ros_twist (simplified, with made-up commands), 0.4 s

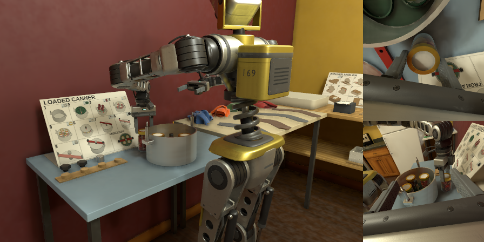R 467 -186 274, -18 98 -13, 98 18 0, 100. L 510 68 100, 0 0 -100, 43 90 0, 59. Base. Camera -543 821 469, 70 -67 -24, -69 -73 0

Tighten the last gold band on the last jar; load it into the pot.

right_twist: {linear: {x: 0.000, y: 0.000, z: 0.000}, angular: {x: 0.00, y: 0.00, z: 0.00}}
right_gripper: {position: 0.100}
left_twist: {linear: {x: 0.000, y: 0.001, z: 0.030}, angular: {x: 0.00, y: 0.00, z: 0.03}}
left_gripper: {position: 0.049}
cmd_vel: {linear: {x: 0.000, y: 0.000}, angular: {z: 0.000}}
